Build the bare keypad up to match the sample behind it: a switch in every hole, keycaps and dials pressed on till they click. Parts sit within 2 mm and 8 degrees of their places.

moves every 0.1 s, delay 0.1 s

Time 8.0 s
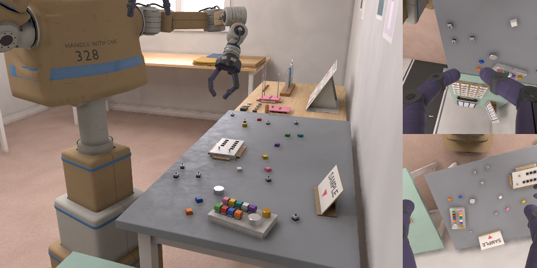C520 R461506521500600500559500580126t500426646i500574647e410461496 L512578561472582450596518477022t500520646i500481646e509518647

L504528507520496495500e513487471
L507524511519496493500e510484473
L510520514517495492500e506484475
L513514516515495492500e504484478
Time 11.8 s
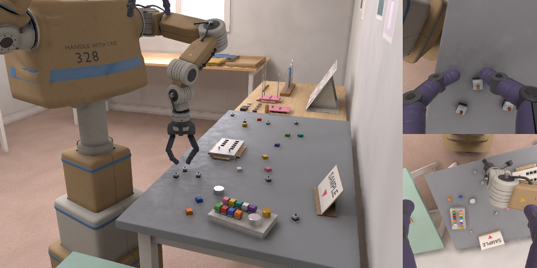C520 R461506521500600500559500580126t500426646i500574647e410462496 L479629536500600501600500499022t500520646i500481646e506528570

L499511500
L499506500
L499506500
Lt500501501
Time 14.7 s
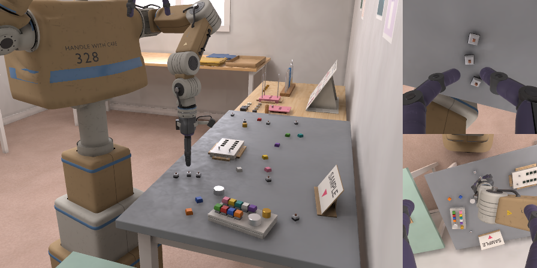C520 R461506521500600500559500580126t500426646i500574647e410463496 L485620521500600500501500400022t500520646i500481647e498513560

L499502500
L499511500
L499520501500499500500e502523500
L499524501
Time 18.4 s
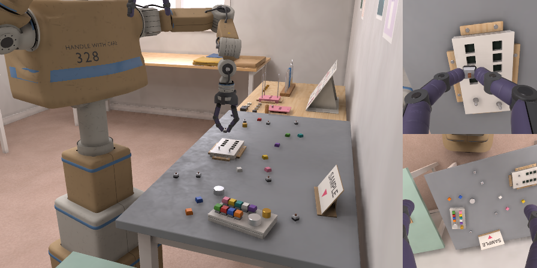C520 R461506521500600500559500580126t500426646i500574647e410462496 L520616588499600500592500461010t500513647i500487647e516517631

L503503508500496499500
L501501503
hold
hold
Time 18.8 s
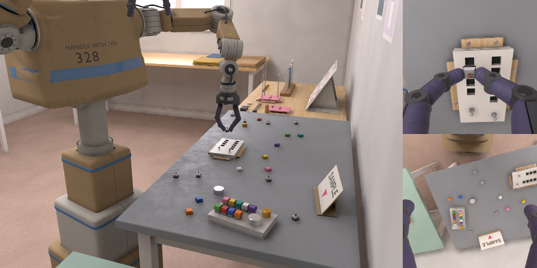C520 R461506521500600500559500580126t500426646i500574647e410462496 L521617591500600500594500466010t500513647i500487647e515517635

hold
L498507498
L498513497
L498515498
L498515499
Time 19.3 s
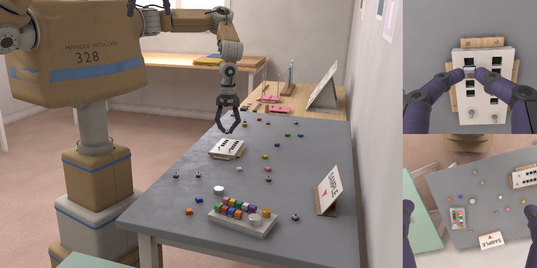C520 R461506521500600500559500580126t500426646i500574647e410462496 L521619590500600500594500466010t500513647i500487647e515519633

L498513500
L498510499e500510498
L498508499
L499507500
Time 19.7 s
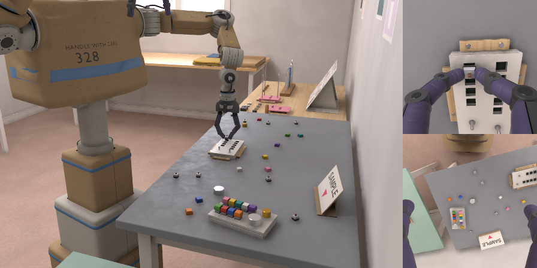C520 R461506521500600500559500580126t500426646i500574647e410462496 L521625590500600500594500466010t500513647i500487647e516522632

L499504500
hold
hold
Lt500498499i500503499
L499501500t500501500i500501500
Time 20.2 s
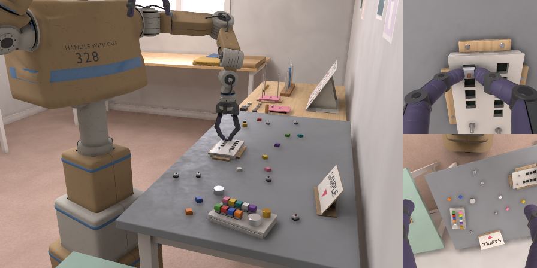C520 R461506521500600500559500580126t500426646i500574647e410463496 L521626590500600500594500466010t500513647i500486647e516523632

L499499500t500502500i500498500
L498496500t500504500i500496500
L498490500t500507500i500493500
L498484499i500495500
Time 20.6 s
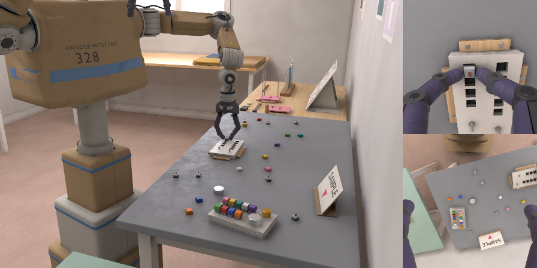C520 R461506521500600500559500580126t500426646i500574647e410463496 L521625590500600500594500466016t500516647i500484647e516523632

L495482492t500503500i500498500
L491484481501499500500
L486485467t500499499
L482488456500499500500
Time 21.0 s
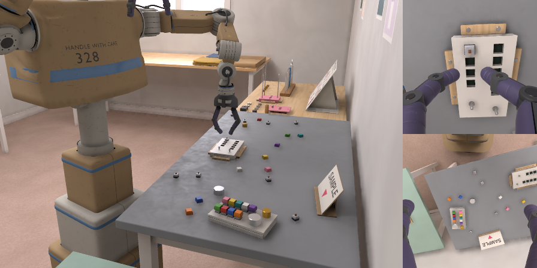C520 R461506521500600500559500580126t500426646i500574647e410462496 L519617584500600500594500467024t500521647i500480647e516520630

L478493447500498500500
L475499443500497500500
L474501441e498502436
L474501441500498500500
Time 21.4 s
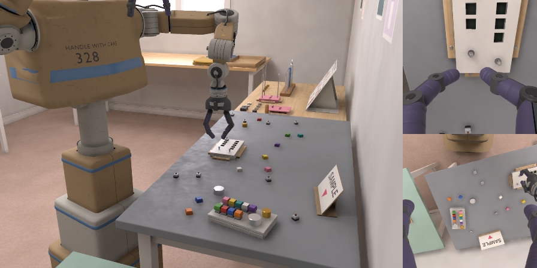C520 R461506521500600500559500580126t500426646i500574647e410463496 L509615561500600500595500470023t500520646i500480647e519520609

L475500441500497500500
L475501441
L476503445499498500500
L479506453499498500500
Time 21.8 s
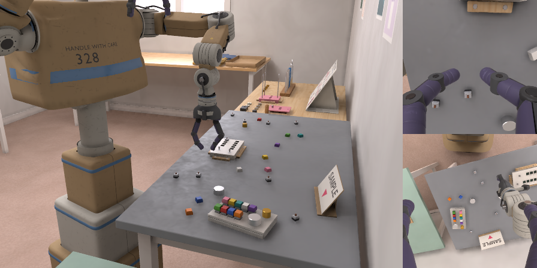C520 R461506521500600500560500580126t500426646i500574647e410463496 L499615535500600501596500473023t500520646i500480647e513521583

L484509464
L488510473
L493509483499499499500
L496507491
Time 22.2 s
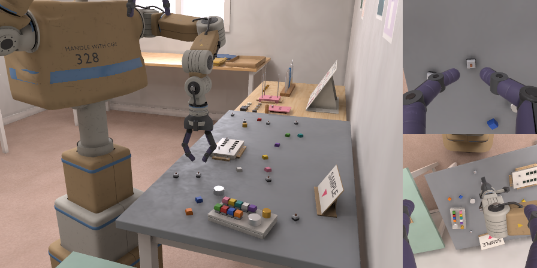C520 R461506521500600500559500580126t500426646i500574647e410463496 L493619521500600501597501474023t500520646i500480647e504525567

L497504497
hold
hold
hold
L500501500
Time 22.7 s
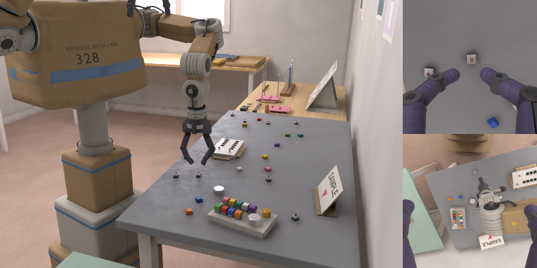C520 R461506521500600500559500580126t500426646i500574647e409463496 L493620519500600500597500475023t500520646i500480647e502526565

hold
L500501501
hold
hold
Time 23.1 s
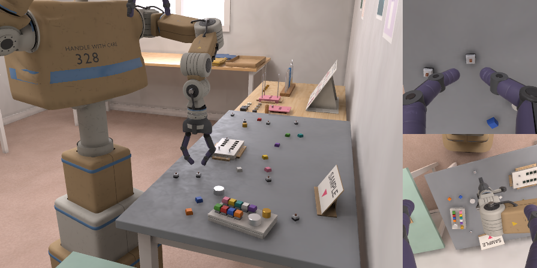C520 R461506521500600500559500580126t500426646i500574647e410463496 L493620519500600500597500475023t500520646i500480647e502526565

hold
L500510501
L500519502
L500522501
L500521501
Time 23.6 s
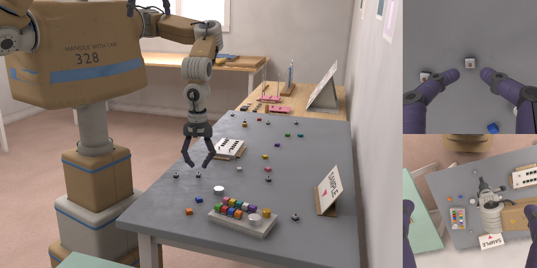C520 R461506521500600500559500580126t500426646i500574647e410463496 L493624519500600500597500475023t500520646i500480647e502529565

L499517501
L499512500
hold
hold
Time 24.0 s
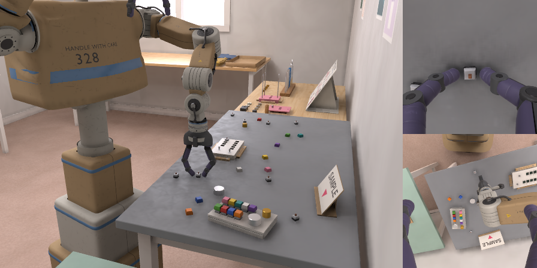C520 R461506521500600500559500580126t500426646i500574647e410463496 L493631520500600500597500475023t500520646i500480647e500533564

hold
L500500501500499500500t500496500i500505500
L499499501
L499499500t500496501i500506500
L499499500t500496500i500505500
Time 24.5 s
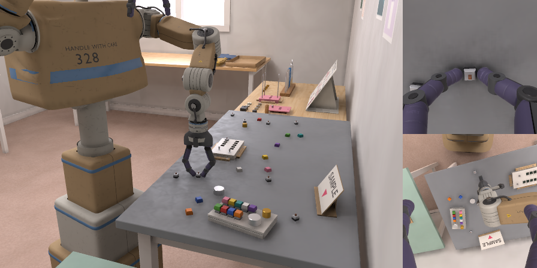C520 R461506521500600500559500580126t500426646i500574647e410463496 L493631520500600500597500476015t500516646i500484647e500533564

Lt500495500i500505500
Lt500499499i500502499
Lt500497498i500506497
L499500501
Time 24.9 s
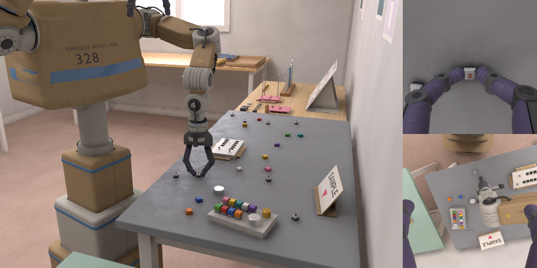C520 R461506521500600500559500580126t500426646i500574647e410463496 L493630520500600500597500476011t500515646i500487647e500533564

L499495501t500496499
L500488502e503488501
L503478508
L506471517500501500500
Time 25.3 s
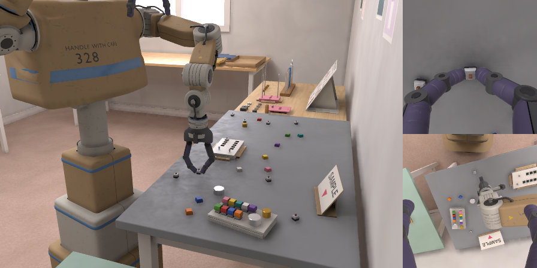C520 R461506521500600500559500580126t500426646i500574647e410463496 L494627520500600500597500476010t500514646i500487646e501531565

L511475530
L515482541500502500500
L519487550
L521491554501502501500
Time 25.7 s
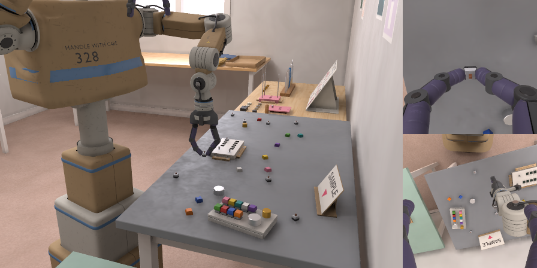C520 R461506521500600500559500580126t500426646i500574647e410462496 L499617534501600499596499474010t500514646i500487646e510523577

L521496556501503501500
L521499557501503500500
L521500556501503500500e508494553
L521501555e503495553
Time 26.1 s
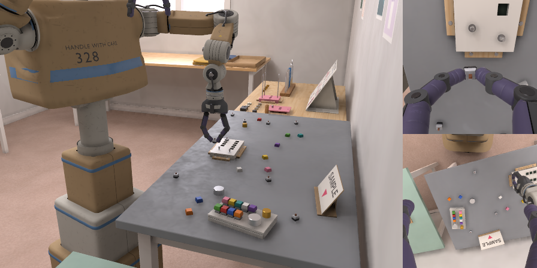C520 R461506521500600500559500580126t500426646i500574647e410462496 L509615559500600500595500470010t500514646i500487646e518520601

L519502550500502500500e499497550
L517503544500502500500
L512504535501502500500
L508504525
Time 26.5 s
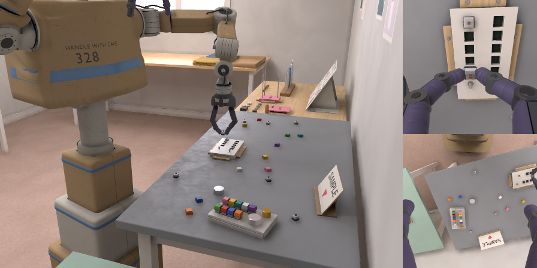C520 R461506521500600500559500580126t500426646i500574647e410463496 L517615579500600499595500467010t500514646i500487646e518518623

L505503516
L503503509
L500502504
L499501501
